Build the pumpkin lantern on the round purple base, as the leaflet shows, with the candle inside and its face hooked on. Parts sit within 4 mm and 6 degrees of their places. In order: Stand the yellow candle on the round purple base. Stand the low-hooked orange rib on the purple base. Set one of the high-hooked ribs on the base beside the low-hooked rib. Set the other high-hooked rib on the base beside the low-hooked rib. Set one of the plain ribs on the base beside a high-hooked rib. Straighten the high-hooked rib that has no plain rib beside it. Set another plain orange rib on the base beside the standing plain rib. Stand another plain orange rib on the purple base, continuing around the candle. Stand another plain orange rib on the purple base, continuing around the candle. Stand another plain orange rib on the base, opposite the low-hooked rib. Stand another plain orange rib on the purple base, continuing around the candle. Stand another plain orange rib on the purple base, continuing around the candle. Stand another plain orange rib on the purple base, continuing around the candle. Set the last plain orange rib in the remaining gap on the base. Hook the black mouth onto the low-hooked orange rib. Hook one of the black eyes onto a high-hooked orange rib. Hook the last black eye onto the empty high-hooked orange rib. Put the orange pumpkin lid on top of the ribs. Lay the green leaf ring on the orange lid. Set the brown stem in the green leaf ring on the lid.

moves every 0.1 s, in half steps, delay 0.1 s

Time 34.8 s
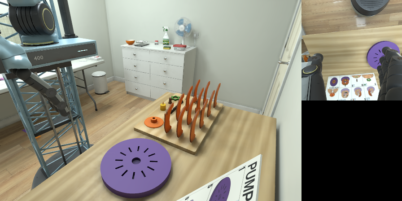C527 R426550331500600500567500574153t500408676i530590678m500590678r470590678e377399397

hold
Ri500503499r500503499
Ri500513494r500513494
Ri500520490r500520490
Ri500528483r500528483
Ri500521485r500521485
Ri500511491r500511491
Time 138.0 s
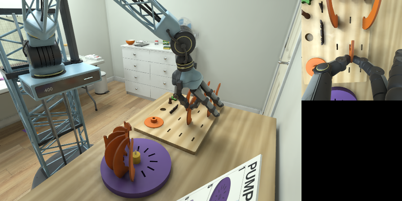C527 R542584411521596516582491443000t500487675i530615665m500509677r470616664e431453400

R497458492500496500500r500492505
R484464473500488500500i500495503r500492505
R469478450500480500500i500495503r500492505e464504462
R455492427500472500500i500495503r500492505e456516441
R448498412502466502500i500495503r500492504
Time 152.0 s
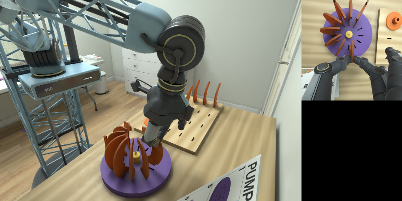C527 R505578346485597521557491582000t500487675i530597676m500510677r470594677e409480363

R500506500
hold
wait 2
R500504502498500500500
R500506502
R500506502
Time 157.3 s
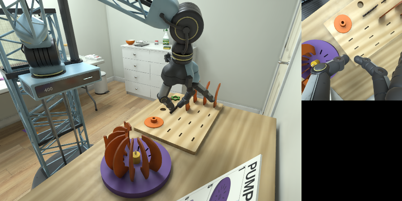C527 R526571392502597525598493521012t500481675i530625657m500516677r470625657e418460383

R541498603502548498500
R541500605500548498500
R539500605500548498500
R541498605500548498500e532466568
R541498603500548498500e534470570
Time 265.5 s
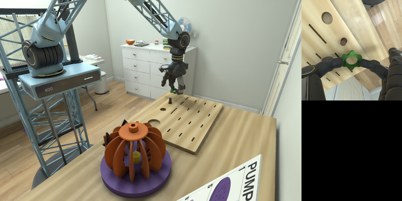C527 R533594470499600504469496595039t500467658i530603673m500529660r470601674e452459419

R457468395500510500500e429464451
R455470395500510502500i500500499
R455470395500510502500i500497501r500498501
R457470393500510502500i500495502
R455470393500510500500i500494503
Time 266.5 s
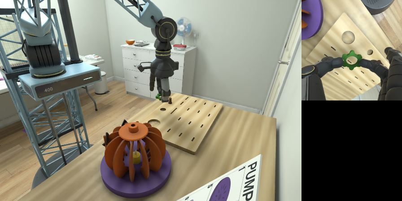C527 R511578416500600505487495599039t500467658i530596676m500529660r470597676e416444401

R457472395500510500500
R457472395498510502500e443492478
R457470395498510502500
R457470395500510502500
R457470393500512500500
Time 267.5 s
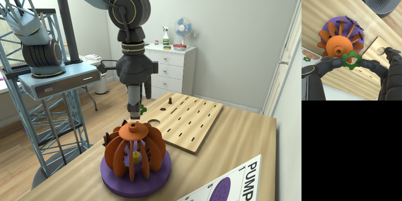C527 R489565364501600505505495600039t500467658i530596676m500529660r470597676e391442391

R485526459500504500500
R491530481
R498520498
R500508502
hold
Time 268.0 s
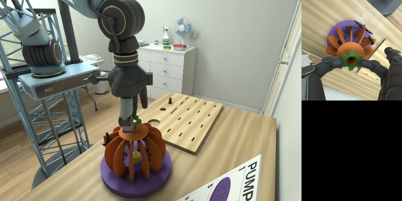C527 R487570359501600505506495600039t500467658i530596676m500529660r470597676e391445388

hold
hold
R500500500500500498500
R500502500498500494500
R498500500499500492500
R498500500499500490500
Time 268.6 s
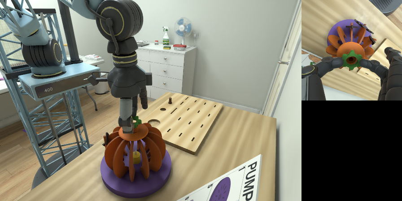C527 R487570358504600504506495600039t500467658i530596676m500529660r470597676e389444388

R498500498501500490500
R498502500501500490500
R500502498499500488500
R500502500499500488500
R498500500499500490500
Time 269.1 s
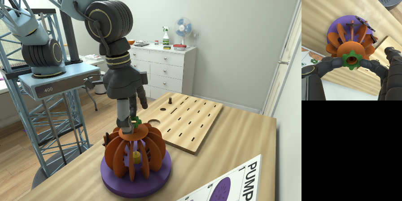C527 R487570358513599504506495600039t500467658i530596676m500529660r470597676e384443389

R498500500501500490500
R500502500501500490500
R498502500501500490500
R500502500499498490500
R500502500
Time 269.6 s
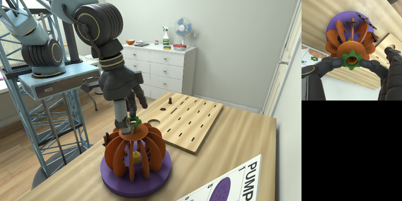C527 R487571358521598504505495600039t500467658i530596676m500529660r470597676e380442389

R498506500
R500506500
R500506500
R502502500
R506500498
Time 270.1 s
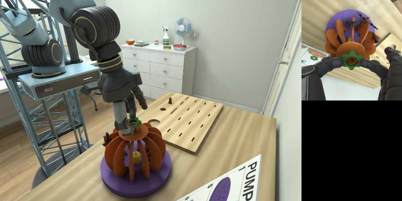C527 R487572358522597504505495600039t500467658i530596676m500529660r470597676e379443388

R506500498
R506500500500500504500
R504502500501500512500
R504504500501500520500
R504506500500500524500
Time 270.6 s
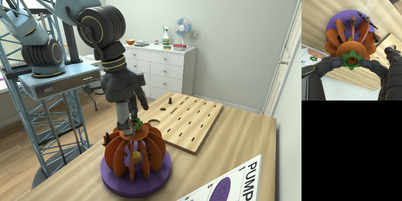C527 R488572358515599504505495600039t500467658i530596676m500529660r470597676e384444387

R502506500500500524500
R502506500501500518500
R502508500501502512500
R500510500
R500510500500500502500
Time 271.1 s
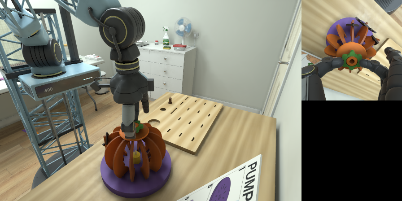C527 R488574358502600505506495600039t500467658i530596676m500529660r470597676e393447386

R500510500
R500510500
R500510500
R500508500
R500500500
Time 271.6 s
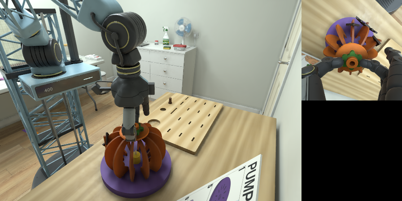C527 R488576358502600505506495600039t500468658i530596676m500529660r470597676e393447385

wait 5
Ri500499500m500491496r500499500
Rt500502499m500496498
Rt500499500i500501500m500500501r500501500
Ri500501500m500501500r500501500
Rt500499500
Rt500498500m500502500
Rt500497500i500509495m500504500r500509495
Rt500497500i500517490r500515491
Ri500520487r500520487
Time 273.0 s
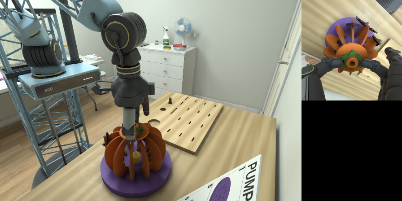C527 R488576358501600505506495600044t500465658i530600674m500532661r470602674e393447385

Ri500516489r500517487
Ri500512491r500512490
R500490500i500508494r500507494
R500478500i500505496r500504497
R500462504i500503497r500502498
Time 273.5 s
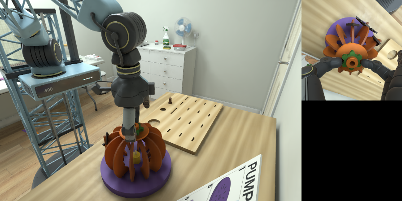C527 R488575358501600505506495600047t500464658i530622659m500534661r470623658e393447386

R501450508500498500500r500501499
R510460527500496500500
R519486551500492500500
R531510580500490500500
R538518599500486500500
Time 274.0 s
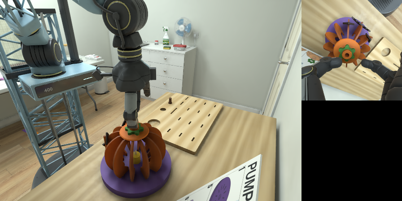C527 R491568365501600505502495600047t500464658i530624657m500534661r470624657e394443391

R541522611500484500500
R541524613500484500500
R541526613502484500500
R541524613502484500500
R543524611500484500500
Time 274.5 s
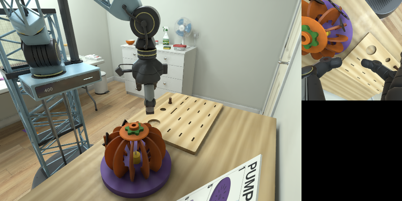C527 R501574393501600505489495599047t500464658i530624657m500534661r470624657e405442397

R541524613500484500500e555512516
R541524613500486500500
R541524611502486500500
R541524611502484500500
R541524613502484500500
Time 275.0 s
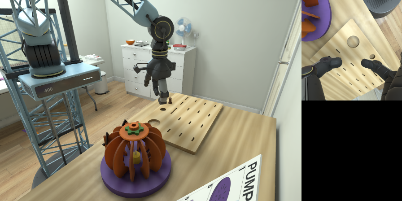C527 R512580421499600505476495597047t500464658i530624657m500534661r470624657e421446402

R541524611500484498500
R543524613500484498500
R541524613500484500500
R541524611500484500500
R536530599502486500500
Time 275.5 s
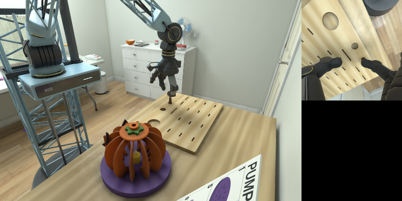C527 R522586450498600504462495593047t500464658i530624657m500534661r470624657e438452411

R531542582502490498500
R519548551500492498500e547536513
R508542527500496498500e532528504
R502526506
hold
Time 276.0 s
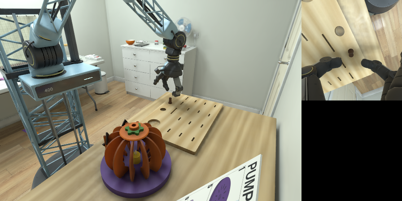C527 R528597465498600504456495590047t500464658i530624657m500534661r470624657e449459415

hold
hold
hold
R500510500t500501500m500499499
R500522500t500504500m500496499
R498536500m500495500
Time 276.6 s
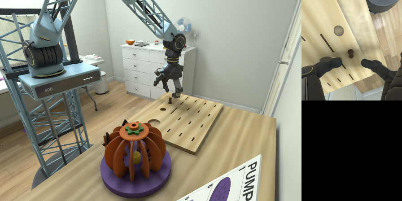C527 R528598465499600505456495590046t500464658i530624657m500533660r470624657e450460415

R498544500m500495500
R498540500t500505500m500495500
R500530500t500502500m500499500
R500514498500500500500t500503499i500498502m500496499r500497503
Rt500502500i500501500m500498500r500501500
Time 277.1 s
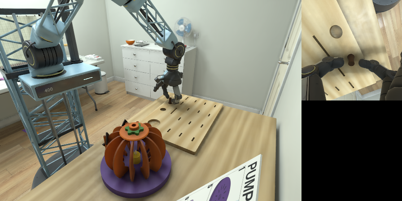C527 R528607465498600505456495590035t500469658i530624657m500527660r470624657e454464415

Rt500500499i500501500m500499500
Rt500502499i500497502m500496499r500498502
Rt500502500i500499501m500500501r500500499
Rt500501500m500498499r500500499
Rt500502501i500504496m500498501r500502498
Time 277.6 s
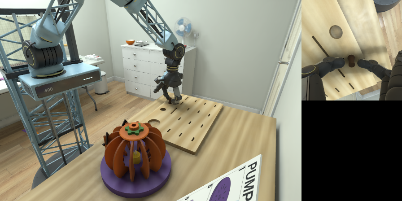C527 R528608465498600505456495590030t500471657i530621660m500524660r470622660e454464415

Rt500505500m500495500
Rt500505500
Rt500505500m500495500
Rm500495500
R500500500t500503500m500495500
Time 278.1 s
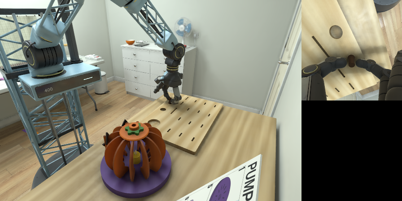C527 R528608465498600505456495590019t500476658i530620661m500519660r470621660e454464415

Rt500504500m500495500
Rt500504500m500495500
Rt500500499m500499499
Rt500501498i500503498m500496497r500502498
Rt500504497i500499501m500493495r500498502
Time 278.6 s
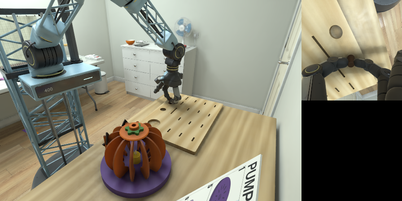C527 R528608465498600505456495590013t500479658i530620661m500515660r470621660e454464415

Rt500505497i500494505m500491495r500494505
Ri500492506r500492506
R500494500t500506498i500491507m500492497r500492506
R500482500i500493505m500492497r500493505
R498468498i500493505r500493505
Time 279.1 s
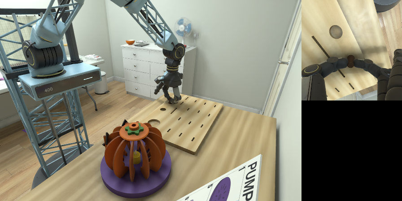C527 R528607465498600505456495590011t500480657i530613667m500513659r470612667e453463415

R497456492i500496503m500491496
R490452473500502500500
R481456447500504502500r500500499
R471460422500506502500
R464462405500506500500r500500499
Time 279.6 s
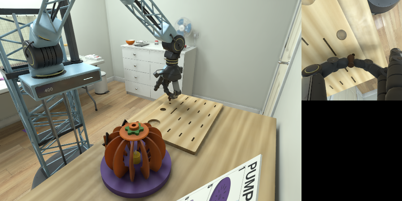C527 R525596458498600505457495590010t500480657i530608670m500514660r470606671e444456411

R462458401500506500500r500494503
R463458397500508500500r500492505
R462460399500508502500r500492504
R462460399500508502500e430480463
R462460399500508502500
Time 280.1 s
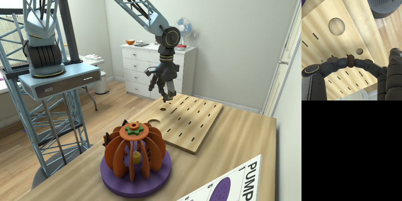C527 R516586433499600505463495593010t500480657i530608670m500514660r470598675e425449402

R463460397500508500500r500497501
R462458399500506500500
R462460399500506502500
R463460397500508502500
R464460399500508500500
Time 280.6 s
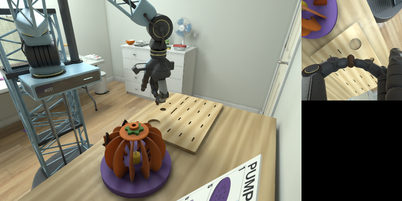C527 R506576407499600505469495595010t500480657i530608670m500514660r470595676e408444396

R462460401500508500500
R462460399498506502500
R463460397498506502500
R462460399500508500500
R462460399500508500500
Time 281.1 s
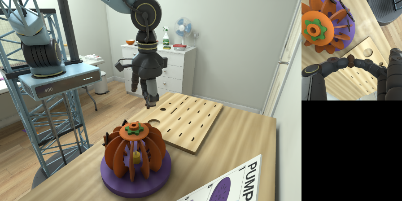C527 R497565381499600505475495597010t500480657i530608670m500514660r470595676e395442393

R464462403500508502500e463504482
R469476416
R474500432498504500500
R485518457498504500500
R493526482
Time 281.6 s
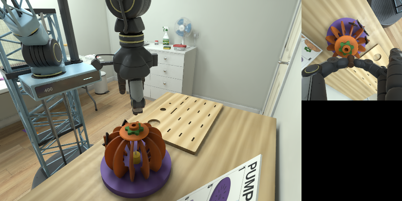C527 R489560360499600505480495598010t500480657i530608670m500514660r470595676e389444388

R498524494
hold
hold
hold
hold
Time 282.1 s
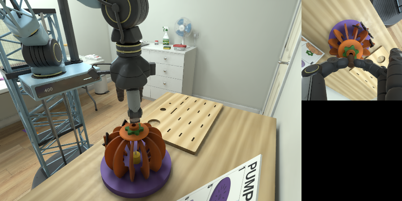C527 R488564358499600505481495598010t500480657i530608670m500514660r470595676e389445387

hold
R500502502
R500504502
R500506502
R500506502500500498500
R500508502
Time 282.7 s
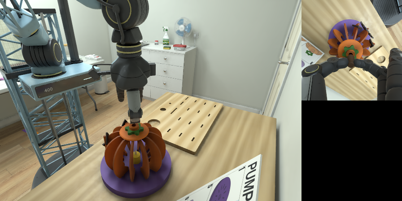C527 R488565359499600505481495598010t500480657i530608670m500514660r470595676e390445387

R500510500
R502512500
R502512500
R500512500
R498510500
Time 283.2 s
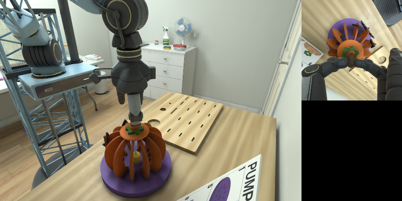C527 R488567359500600505481495598010t500480657i530608670m500514660r470595676e390446386

R498510500
R498510502
R500510502
R500510500t500504498m500490494
R500500500
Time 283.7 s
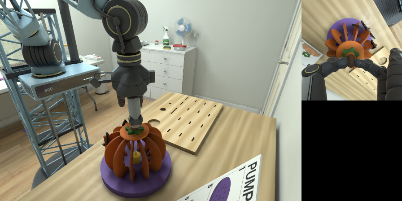C527 R488570359500600505481495598010t500480657i530608670m500514659r470595676e391447385

hold
hold
hold
hold
hold
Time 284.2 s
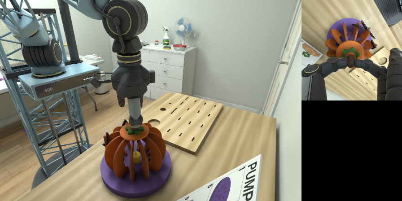C527 R488570359500600505481495598010t500480657i530608670m500513659r470595676e390447385

Rt500504499m500492496
Rt500502499m500496498
Rt500499500m500499500
Rm500501500
Rt500499500
Rt500499500
Rt500498500m500502500
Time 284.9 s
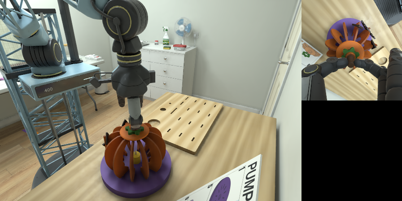C527 R488570359500600505481495598015t500478657i530608670m500515659r470595676e390447385

Rt500494501i500503498m500507500r500505497
Rt500494500i500508494m500509500r500516492
Rt500497500i500511492m500506500r500517491
Rt500500501i500508494r500519488
Rt500502500i500506495r500514489
Ri500505496r500511491
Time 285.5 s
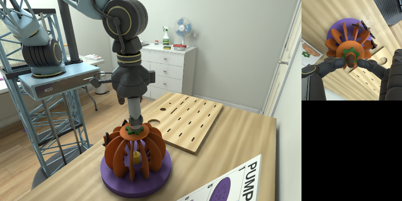C527 R488570359500600505481495598026t500474658i530617664m500523660r470618663e390447385

R500494500t500501500i500505496
R500484500r500504497
R500466500i500505495
R498450500i500504496
R500438500i500504496
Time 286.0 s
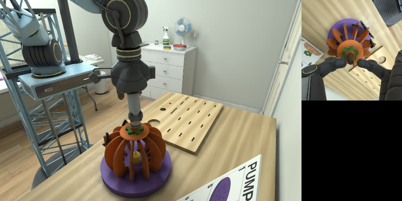C527 R488564359500600505481495598025t500475658i530620661m500523660r470625657e389444388

R500434500i500503497
R502448500
R500464498
R500482500i500503497
Ri500503497
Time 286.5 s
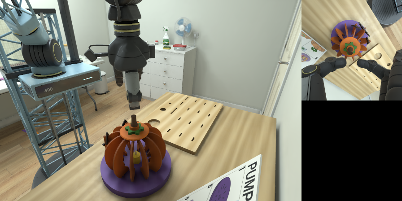C527 R488552359500600505481495598025t500475658i530618663m500523660r470625657e387441392

Ri500503497
Ri500503497
hold
R500496500t500497500i500505496m500503500
R500488500t500494500i500506495m500506500
R496476502t500490501m500509501
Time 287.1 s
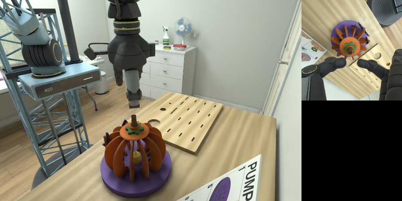C527 R488551359500600505481495598030t500473658i530618663m500525660r470625657e387441392

R491466507t500489503i500505496m500511503
R483462515t500488508i500505496m500512508
R476468523t500489512i500505496m500508510
R468476528t500488515i500503497m500510514
R464482530t500488511m500511511
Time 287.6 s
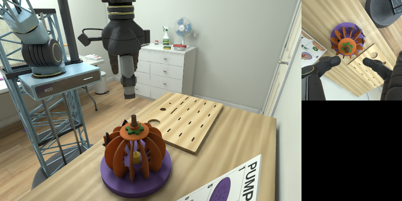C527 R484543363500600505480495598063t500456670i530623658m500542672r470625657e382435399

R462486532t500488506m500512506
R464486534t500489502m500511502
R466488534t500489500m500511501
R470490526t500489499m500511500
R479492519t500489499m500511500
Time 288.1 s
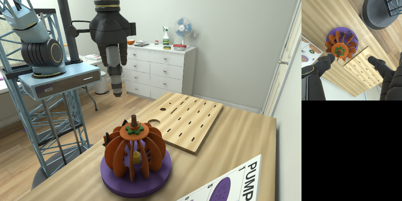C527 R475540371500600505481496598100t500437677i530625657m500560679r470625657e376428410

R490496507t500489499m500512499
Rt500488500m500512500
Rt500489500m500512500
R500500500t500489500m500511500
Rt500491501m500511500
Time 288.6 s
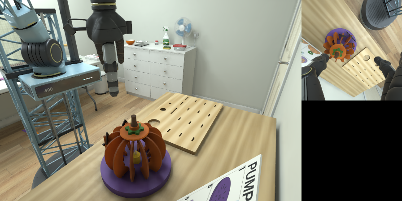C527 R473540372500600505481495598134t500421676i530625657m500578678r470625657e375427412

Rt500488500m500511500
Rt500493501m500509500
hold
Rt500496499
Rt500496499
hold
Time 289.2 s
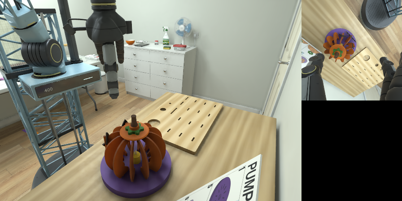C527 R473540372500600505481495598153t500410676i530625657m500591678r470625657e375427412

hold
hold
hold
hold
hold
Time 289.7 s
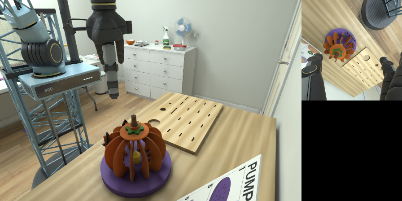C527 R473540372500600505481495598153t500407676i530625657m500591678r470625657e375427412

hold
hold
hold
hold
hold
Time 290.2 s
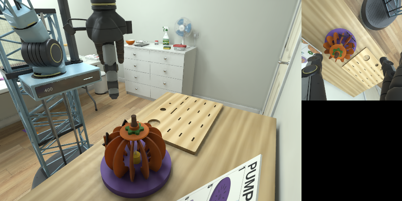C527 R473540372500600505481495598153t500407676i530625657m500591678r470625657e375427412

done
